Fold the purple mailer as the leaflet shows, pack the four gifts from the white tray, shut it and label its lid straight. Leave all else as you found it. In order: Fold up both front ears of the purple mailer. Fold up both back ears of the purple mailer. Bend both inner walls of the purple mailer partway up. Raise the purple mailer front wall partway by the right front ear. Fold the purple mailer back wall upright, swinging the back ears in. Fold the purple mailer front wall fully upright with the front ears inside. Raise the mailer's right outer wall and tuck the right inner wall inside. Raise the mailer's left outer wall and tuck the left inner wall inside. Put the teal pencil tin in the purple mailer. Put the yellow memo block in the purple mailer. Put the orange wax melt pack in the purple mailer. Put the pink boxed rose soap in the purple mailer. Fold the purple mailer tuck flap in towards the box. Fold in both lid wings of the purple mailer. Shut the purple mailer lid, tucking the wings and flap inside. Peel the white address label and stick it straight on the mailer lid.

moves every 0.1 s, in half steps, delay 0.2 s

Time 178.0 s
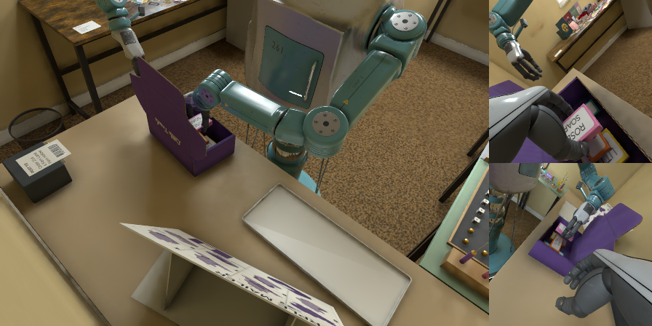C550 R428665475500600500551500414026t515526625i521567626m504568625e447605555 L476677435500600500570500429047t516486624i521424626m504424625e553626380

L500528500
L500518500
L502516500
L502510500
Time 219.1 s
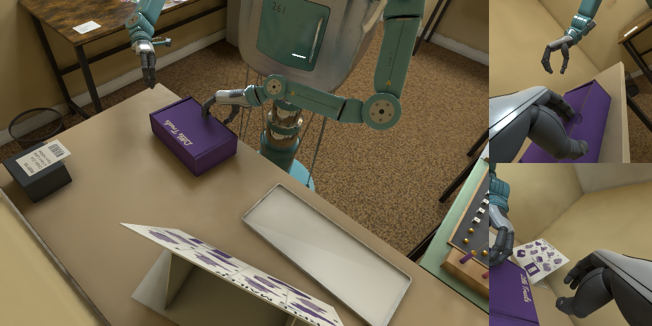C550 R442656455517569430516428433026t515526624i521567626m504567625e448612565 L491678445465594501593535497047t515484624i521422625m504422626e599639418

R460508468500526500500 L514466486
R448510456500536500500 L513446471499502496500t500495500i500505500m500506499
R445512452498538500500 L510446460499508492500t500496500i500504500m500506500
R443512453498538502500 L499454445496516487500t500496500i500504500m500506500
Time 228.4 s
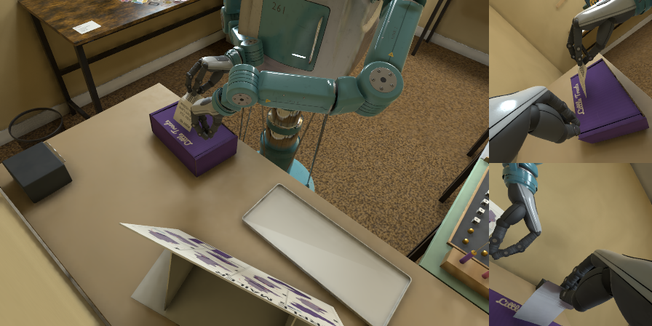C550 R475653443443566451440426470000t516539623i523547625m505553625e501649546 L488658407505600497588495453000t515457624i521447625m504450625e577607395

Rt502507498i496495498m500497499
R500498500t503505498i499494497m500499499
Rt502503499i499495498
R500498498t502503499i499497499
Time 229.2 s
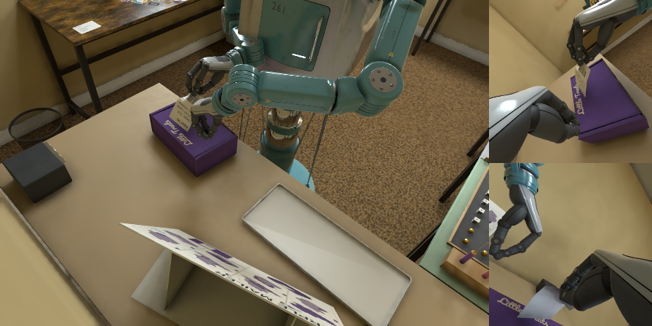C550 R475653443443567451440426469000t515539624i521549625m504554625e502649546 L488658407505600498588495453000t515457624i521447625m504450625e577607395

R498500500500502498500t501501500
R492500499492510491500i499498499e495504485
R485502496484520487500m499500500e491508471
R481504493481524483500e490510463
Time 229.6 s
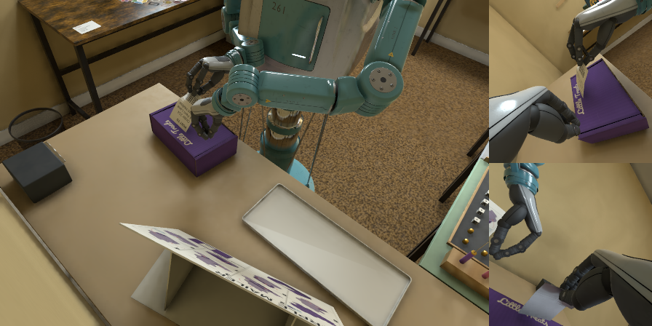C550 R475653443443567452439427469000t516538624i522549625m504554625e502649546 L488658407505600498588495453000t515457624i521447625m504450625e577607395

R483502493481524483500e492508463
R489502496488516488500e496504476
hold
hold
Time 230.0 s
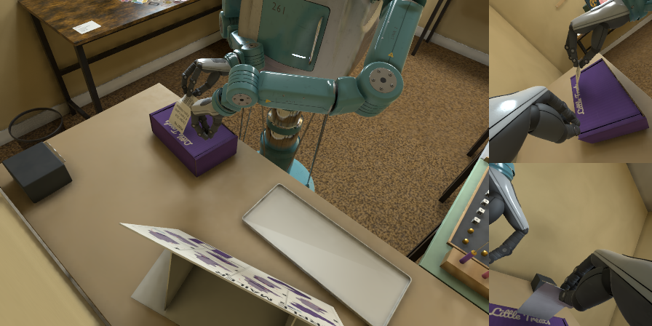C550 R472654442444567452428431489000t516538624i521549625m504554625e500651539 L488658407505600498588495453000t515457624i521447625m504450625e577607395

hold
R502500502509490507500
R502504502514484514500
R500508502512488510500
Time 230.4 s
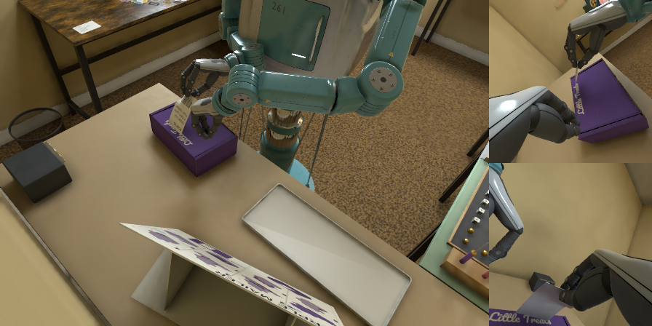C550 R471654442444567452426433492000t516538624i521549625m503554625e500651538 L488658407505600497588495453000t515457624i521447625m504450625e577607395

R500512500
R507520503500498502500
R512528510496500503500t500502499m501500500
R514532514496500503500
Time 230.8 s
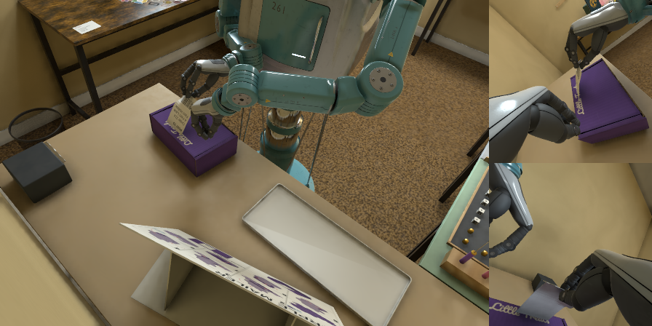C550 R471655442443567453432429481000t516538624i521549625m503554625e497650540 L488658407505600498588495453000t515457624i521447625m504450625e577607395

R514532514496500503500
R514532514
R514530514498500502500
R514530512498500502500
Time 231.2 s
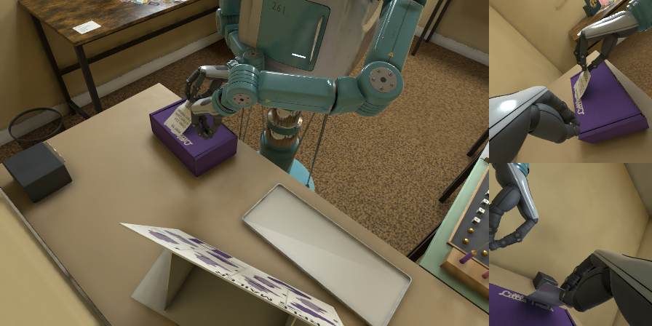C550 R474661445442565451433428483000t515538624i521549625m504554625e497649543 L488658407505600498588495453000t515457624i521447625m504450625e577607395

R512528512498500502500
R512526510498500502500
R510522509498500502500
R505514503498500502500
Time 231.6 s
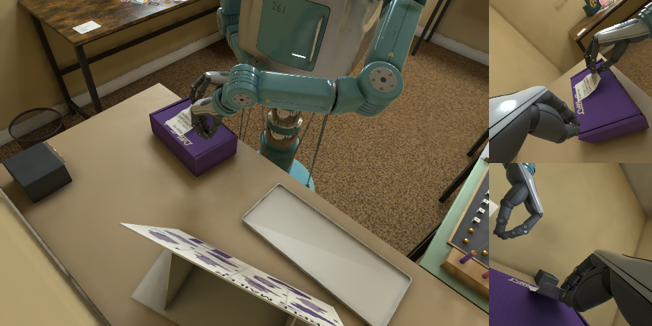C550 R477668448441563450435426484000t515538624i521549625m504554625e498649545 L488658407505600498588495453000t515457624i521447625m504450625e577607395

hold
hold
hold
L477510530
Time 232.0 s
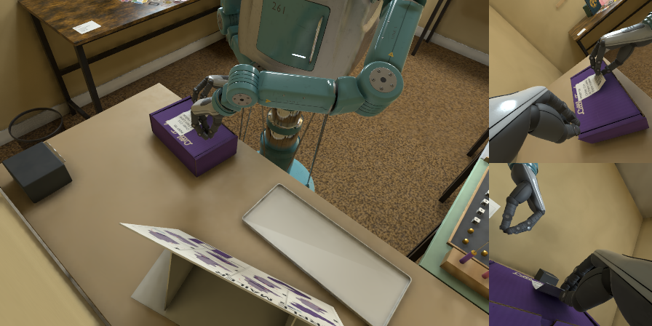C550 R478671448440562450436425485000t515538624i521549625m504554625e499649545 L488658407505600498588495453000t515457624i521447625m504450625e577607395

L451522559
R500500500 L437526573
L439526571
L441526571
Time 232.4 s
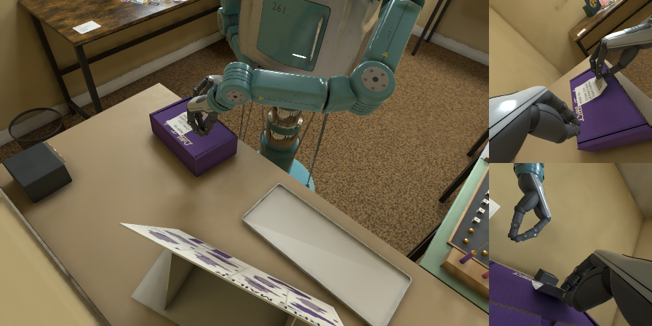C550 R478671448440562450436425485000t515538624i521549625m504554625e499649545 L483660413505600498588495453000t515457624i521447625m504450625e572608398

L441526571e439504547
L448532563e444494542
L458540550e454498540
L476540528e473508533
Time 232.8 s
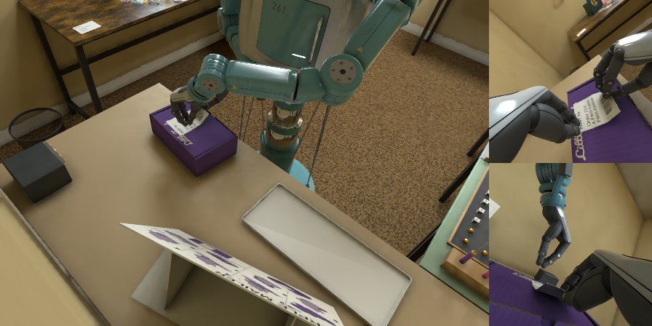C550 R478671448440562450436425485000t515538624i521549625m504554625e499649545 L470666428505600498588495453000t515457624i521447625m504450625e558610407

L492536512e489512522
L498524500e498510511
L500516500
L502512500
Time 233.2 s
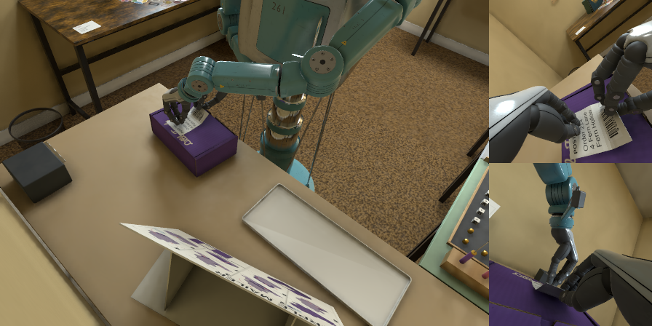C550 R478671448440562450436425485000t515538624i521549625m504554625e499649545 L464674435505600498588495453000t515457624i521447625m504450625e552611414

L504516499t501496499
R500500500 L504520497t502486495i499508497m501503498
L504522497t503475489i499514493m501507496
Lt504470485i498517491m501508495
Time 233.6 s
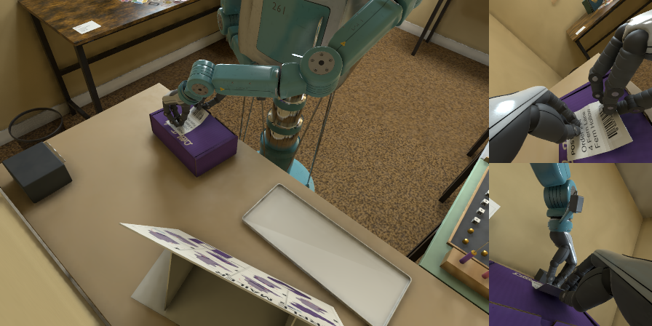C550 R478671448440562450436425485000t515538624i521549625m504554625e499649545 L464675435504600498588496453000t515458624i521448625m504451625e551612415

hold
L502522500i496514493
hold
hold
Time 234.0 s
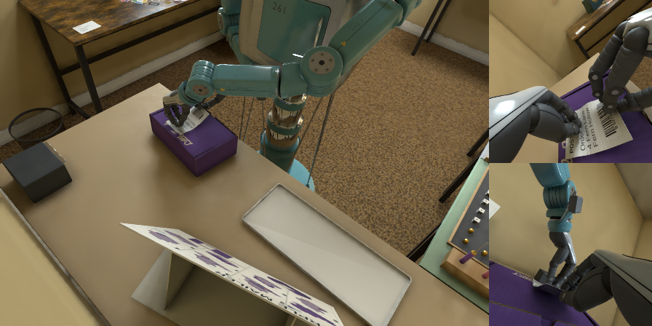C550 R478670448440562450436425485000t515537624i521549625m504554625e499649545 L464675435504600498588495453000t515455623i523451624m505452624e551612415

R498498498t500501500i500499500 Li499516492
Rt499500500i500499500
R498496500t500499500i500501500m500501500
R498496500t500498500i500502500m500502500
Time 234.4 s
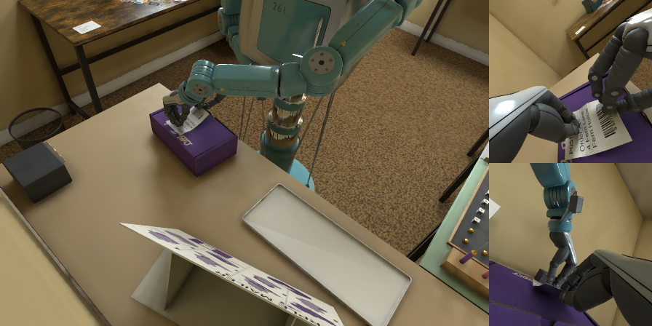C550 R478670448440562450436425485000t515537624i521549625m504554625e499649545 L464675435504600498588495453000t513455623i520450624m505452624e551612415

R498496500t500498500i500503500m500503500
Rt500497500i500504500m500504500
Rt501493500i500511501m500506501
Rt501493500
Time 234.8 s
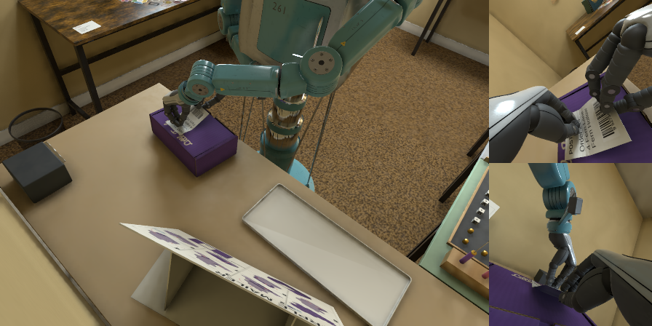C550 R478670448440562450436425485003t514535624i521551625m504556625e499649545 L464675435504600498588495453000t513455623i520450624m505452624e551612415

Rt501493500i500508500m500504500
Rt502495500
hold
R502500500
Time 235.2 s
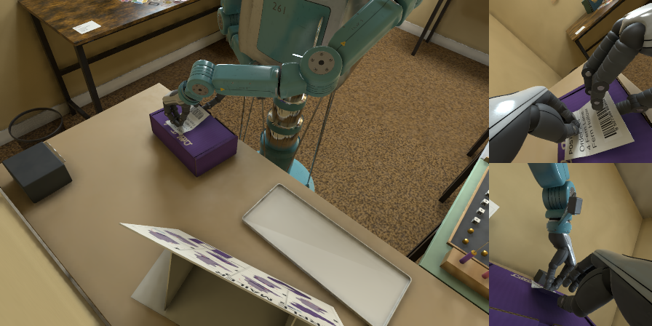C550 R478669448440562450436425485018t514528624i521561626m504562625e499649545 L464675435504600498588495453000t513455623i520450624m505452624e551612415

R504500501
R507500503
R505500505t500502500
R503500504t499505500
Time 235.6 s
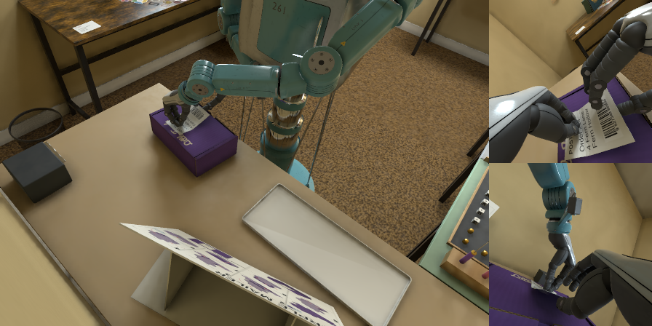C550 R479669449440562449436425485022t515526624i521562625m504563625e499649545 L464675435504600498588495453000t513455623i520450624m505452624e551612415

R501500504
R501502504
R501502504
R500502502
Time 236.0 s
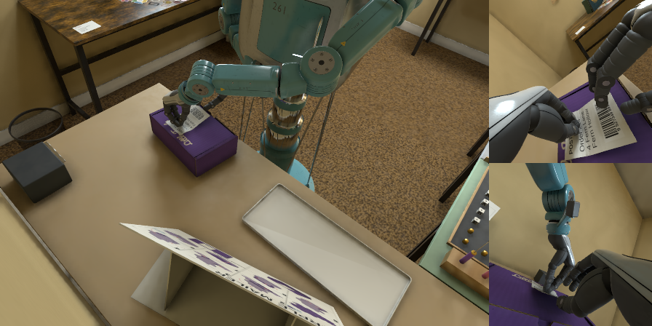C550 R480669450440562450436425485018t515529624i521562625m504563625e499649546 L464675435504600498588495453000t513455623i520450624m505452624e551612415

hold
hold
hold
hold
hold
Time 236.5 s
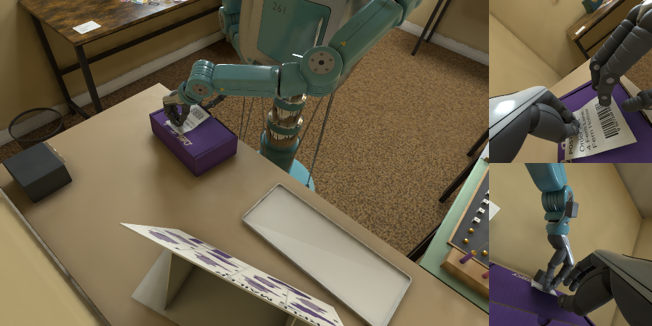C550 R480669450440562450436425485017t515530624i521562625m504563625e500649546 L464675435504600498588495453000t513455623i520450624m505452624e551612415

R494502499
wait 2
R498500498
hold
R496500501 L502520498
R491498510 L502512498
R483494521 L502502498
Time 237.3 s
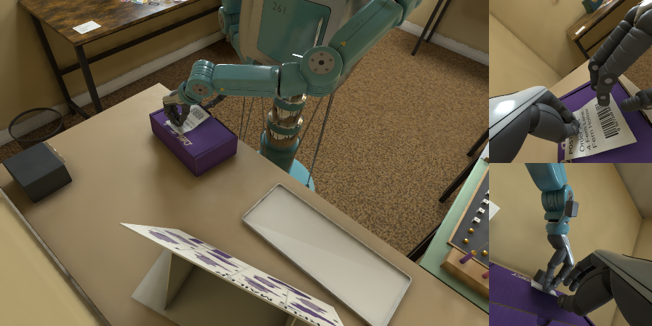C550 R480669450440562450436425485017t515530624i521562625m504563625e499649546 L464675435504600498588495453000t513455623i520450624m505452624e551612415

R471490533 L502494498
R463488543e462482539 L497488496
R459486545 L488490490
R455484546 L481498483
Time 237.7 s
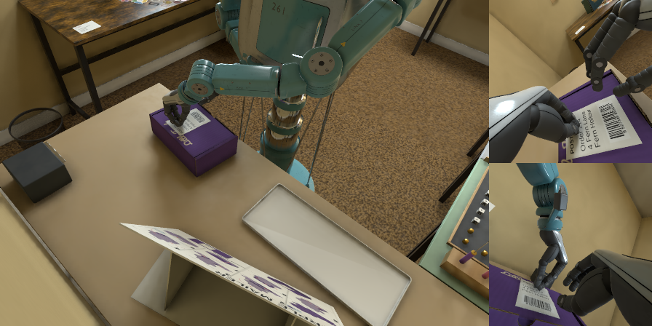C550 R476668455440562450436425485017t515530624i521562625m504563625e497647551 L464674435505600497588495453000t513455623i519449625m505452624e552612415

R447478547 L485506484
R437468549 L493512493
R429460550 L498514498
R425458551 Lt504477489i500515493m500506497
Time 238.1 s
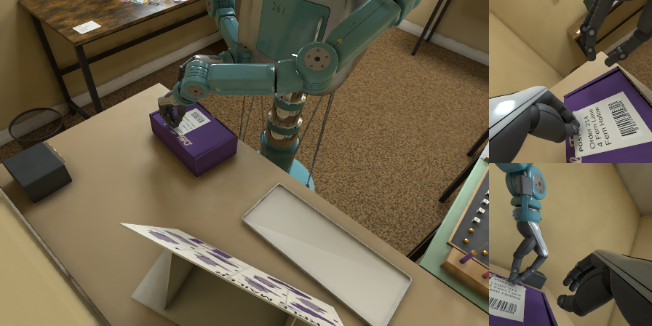C550 R465663465440562449435425485017t515530624i521562625m504563625e487642560 L461674432505600498588495453000t513455623i519449625m505452624e549610417

R423458549e426434543 L502498502t503484492i501509496m499503498
R428460544e427430535 L507488507t502493497i501503499m499500500
R456474528 L528488524t501501499i500498500m499498501
R486490511 L548496543t500502499i500498500
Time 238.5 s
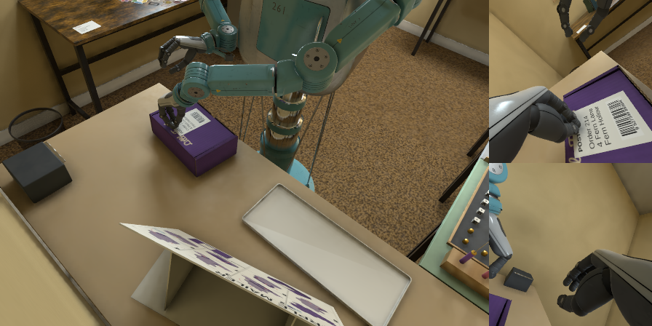C550 R450654476440562449435425484017t515530624i521562625m504563625e473630571 L461675432505600498588495453000t514454623i522449625m504451624e549611417

L542508536t500501499i500499500
R500500500 L521514517
L505516505
L500512502t500499500i500501500
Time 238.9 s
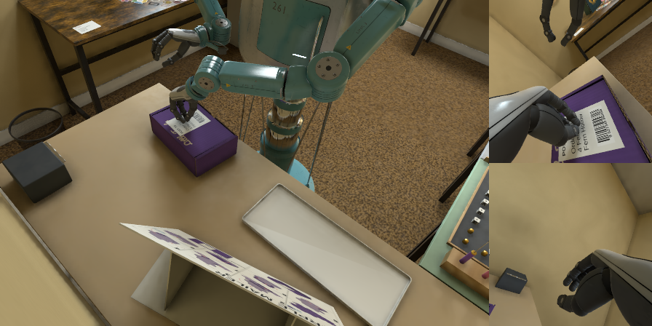C550 R446652478440562449436425485017t515531624i521562625m504563625e467623574 L469674439504600497588495453000t514456622i522446625m503450625e555613412

L502500500
L507492503
L517490515e512494484
L527494526t500499500i500501500
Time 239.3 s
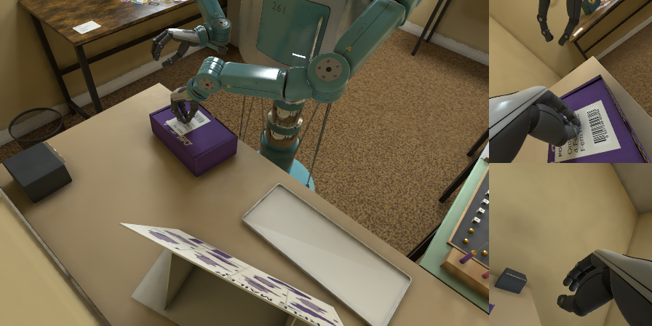C550 R446652478440562450436425485017t515531624i521562625m504563625e467623574 L469675439504600497588495453000t514457622i522447625m503450625e556613412

L523504518
L512512508m501501500
L502514502t500498500i499502499
L500510502
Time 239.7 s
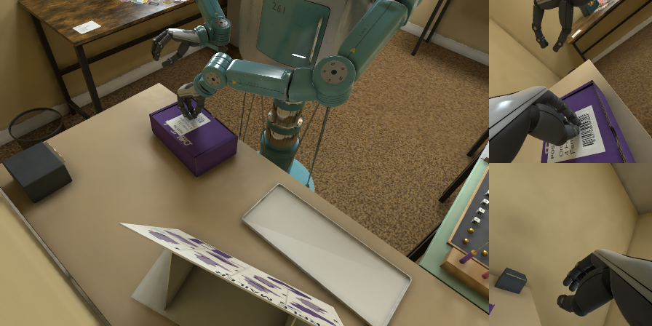C550 R446652478440562450436425485017t515531624i521562625m504563625e467624574 L474675443504600497588495453000t514456623i522447626m503450625e559613409

L502500502
L507492503
L516490513
L524494522
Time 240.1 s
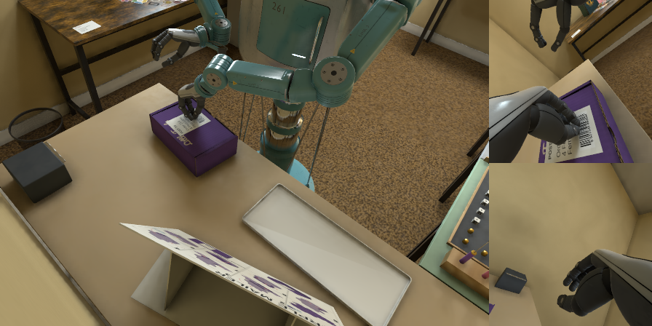C550 R446652478440562450436425485017t515531624i521562625m504563625e467624574 L474675443504600497588495453000t514456623i522447625m504450625e559614409

L521506519
L510514509
L502514502
L500510500
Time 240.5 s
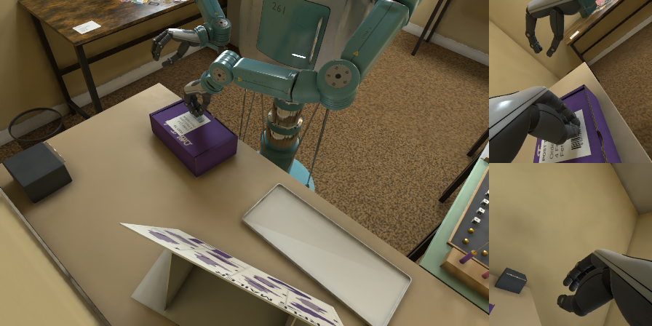C550 R446652478440562450436425485017t515531624i521562625m504563625e467624574 L478675447504600497588495453000t514456623i521447625m504450625e562615408

L502510500
Li500501500
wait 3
R500500500
R502500502
hold
